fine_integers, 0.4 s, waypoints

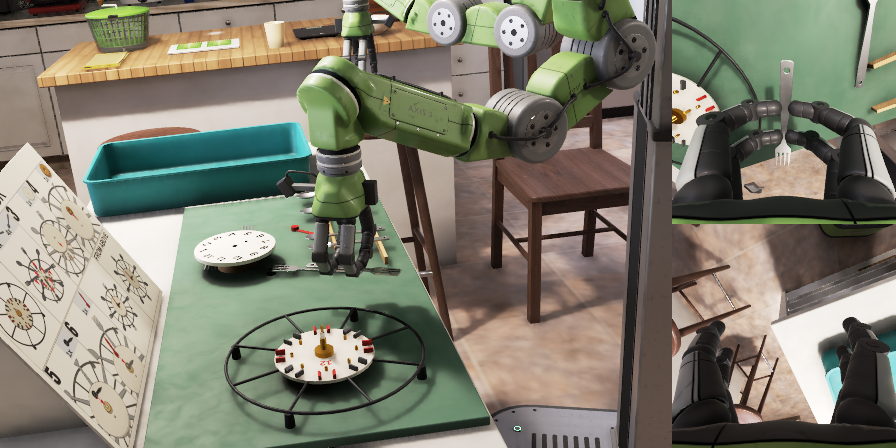R 516 -465 985, 0 0 -100, 0 100 0, 126, tips 18 -74 147, 18 74 147, -18 74 147, -18 -74 147. L 365 408 889, 1 -1 -100, -11 -99 0, 5, tips 18 11 131, 18 -10 130, -18 -8 131, -18 9 131. Base. Camera 114 1389 1362, 24 -90 -37, -97 -23 -8
51601,-46532,98472,4,31413,29,12610,1842,-7386,14666,1842,7368,14672,-1842,7368,14672,-1842,-7368,14672,36531,40770,88884,31314,-1769,141,546,1839,1132,13066,1842,-1014,13043,-1842,-839,13080,-1842,913,13093,0,0,0

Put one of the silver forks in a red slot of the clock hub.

51613,-46507,98471,6,31424,17,12610,1842,-7381,14668,1842,7362,14674,-1842,7362,14675,-1842,-7362,14674,29946,50656,88304,31299,3054,-20,0,1842,317,12540,1842,354,12230,-1842,262,12377,-1842,-285,12388,13,-7,-2
